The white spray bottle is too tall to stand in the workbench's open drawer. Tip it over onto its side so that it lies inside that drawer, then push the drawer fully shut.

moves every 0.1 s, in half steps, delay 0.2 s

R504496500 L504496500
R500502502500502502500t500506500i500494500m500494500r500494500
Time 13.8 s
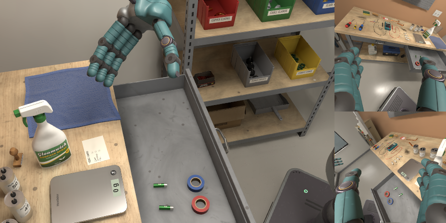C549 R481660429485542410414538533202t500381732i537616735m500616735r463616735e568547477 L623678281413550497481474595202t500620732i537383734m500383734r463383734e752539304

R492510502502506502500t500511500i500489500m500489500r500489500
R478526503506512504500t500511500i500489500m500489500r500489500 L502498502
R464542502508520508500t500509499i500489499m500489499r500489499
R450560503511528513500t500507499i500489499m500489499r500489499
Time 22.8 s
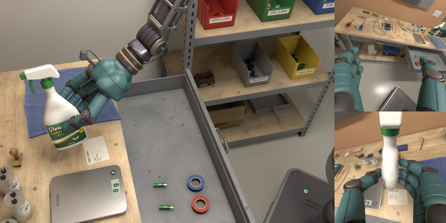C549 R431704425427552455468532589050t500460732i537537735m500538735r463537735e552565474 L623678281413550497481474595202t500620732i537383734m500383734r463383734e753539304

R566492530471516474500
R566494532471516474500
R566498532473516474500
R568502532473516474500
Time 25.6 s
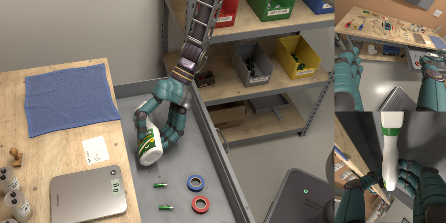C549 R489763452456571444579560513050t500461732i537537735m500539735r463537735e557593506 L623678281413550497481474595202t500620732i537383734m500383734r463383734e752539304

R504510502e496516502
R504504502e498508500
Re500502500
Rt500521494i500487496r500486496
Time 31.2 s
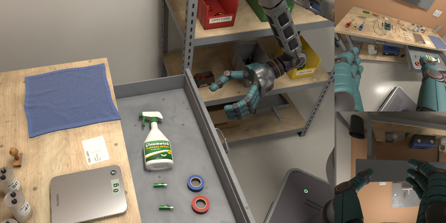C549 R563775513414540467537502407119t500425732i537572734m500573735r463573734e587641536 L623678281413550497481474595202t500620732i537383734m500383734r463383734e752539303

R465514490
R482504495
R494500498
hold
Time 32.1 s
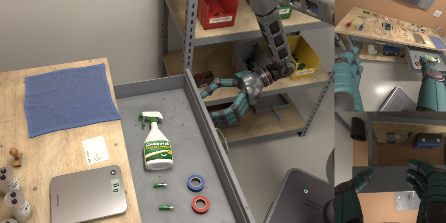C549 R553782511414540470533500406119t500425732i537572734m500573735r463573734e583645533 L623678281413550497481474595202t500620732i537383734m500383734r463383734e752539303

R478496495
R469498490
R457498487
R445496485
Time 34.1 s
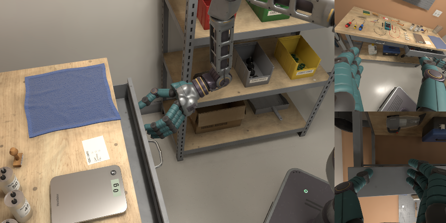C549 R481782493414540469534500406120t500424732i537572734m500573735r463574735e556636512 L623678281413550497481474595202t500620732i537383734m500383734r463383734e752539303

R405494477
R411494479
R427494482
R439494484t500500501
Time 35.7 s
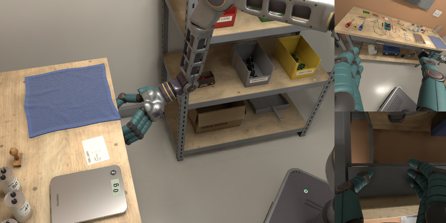C549 R450781485414540469533500406122t500424732i537574734m500574735r463575735e546638500 L623678281413550497481474595202t500620732i537383734m500383734r463383734e753539304

R583486521
R591480525e520484529
R589478525r500501500e519484525
R577480520
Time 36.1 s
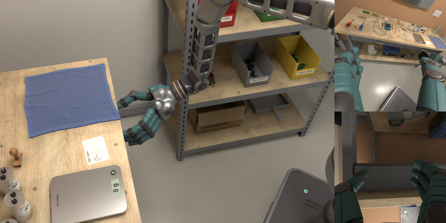C549 R463780488414541471532500405153t500409732i537589735m500590735r463590735e549635503 L623678281413550497481474595202t500620732i537383734m500383734r463383734e753539304

R557482513
R540488508
R520490505
hold
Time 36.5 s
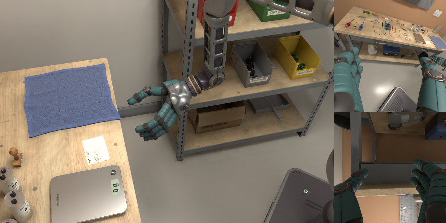C549 R477777491414541471532500405154t500408732i537590735m500590735r463590735e552631508 L623678281413550497481474595202t500620732i537383734m500383734r463383734e752539303

hold
hold
hold
hold
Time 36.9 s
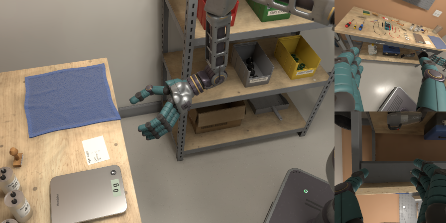C549 R478777492414541470533500405154t500408732i537590735m500590735r463590735e553630509 L623678281413550497481474595202t500620732i537383734m500383734r463383734e752539303

R502496500
hold
hold
hold
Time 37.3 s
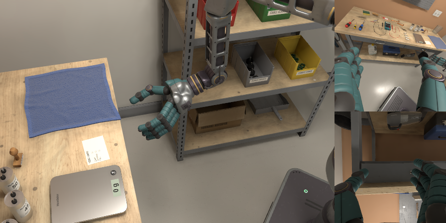C549 R478777492414541470533500405154t500408732i537590735m500590735r463590735e553631509 L623678281413550497481474595202t500620732i537383734m500383734r463383734e752539303

hold
hold
hold
hold
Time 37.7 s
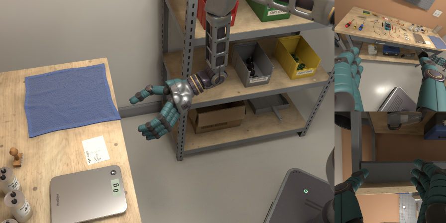C549 R478777492414541470533500406154t500408732i537590735m500590735r463590735e553631509 L623678281413550497481474595202t500620732i537383734m500383734r463383734e752539303

done
